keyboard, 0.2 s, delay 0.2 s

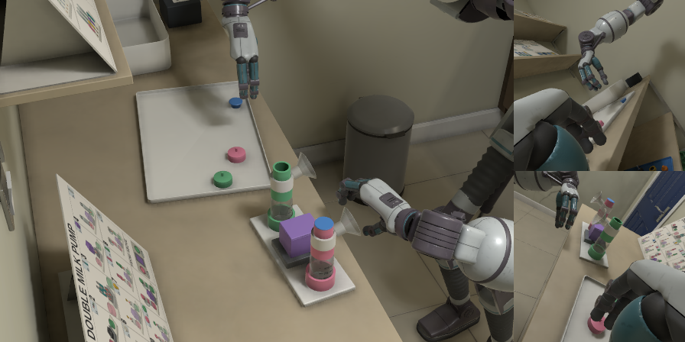R -37 1069 1636, 1 100 -3, 6 -3 -100, 44, tips 21 26 153, 34 90 155, 9 90 155. L 209 1172 1274, -37 81 45, 52 58 -63, 62, tips 22 -16 153, 34 -99 155, 9 -99 155. Base. Camera 1213, -1 64 77, 100 1 0

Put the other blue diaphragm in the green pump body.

R> a12 f12 w40 q1 x1 L> x1
